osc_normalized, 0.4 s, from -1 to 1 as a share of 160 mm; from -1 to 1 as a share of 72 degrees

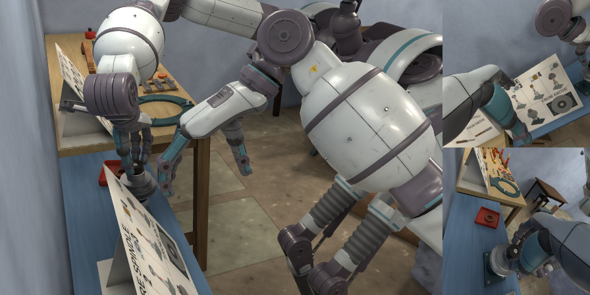R 694 -9 196, -1 0 -100, -59 -81 0, 38, tips 21 29 154, 34 88 155, 10 86 155. L 628 299 333, 0 0 -100, -100 0 0, 119, tips 22 14 152, 30 -130 154, 6 -130 154. Base. Camera 841 832 703, -36 -80 -48, -92 39 4

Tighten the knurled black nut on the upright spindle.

[0.002, -0.005, -0.005, 0.000, 0.004, 0.659, 0.23, 0.001, -0.011, -0.003, -0.003, 0.008, 0.000, 0.000, 0.010, -0.003, 0.000, 0.000, 0.000, 0.000, 0.000, 0.000, -1.00, 0.000, 0.000, 0.000, 0.000, 0.000, 0.000, 0.000, 0.000, 0.000, 0.000, 0.000, 0.000]
